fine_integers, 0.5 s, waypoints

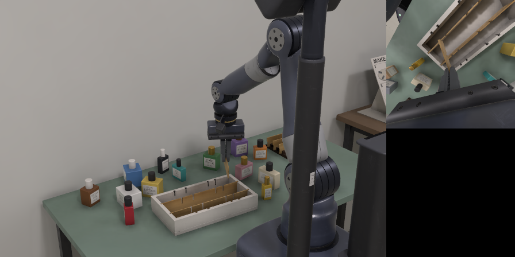R 425 6 147, 0 -1 -100, 49 87 -1, 2. Base. Camera -799 908 899, 77 -49 -39, -55 -84 -2
42533,633,14734,8005,30326,-121,185,0,0,0

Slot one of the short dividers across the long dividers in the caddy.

40493,16983,11212,1330,31382,-14,0,25,-2,5
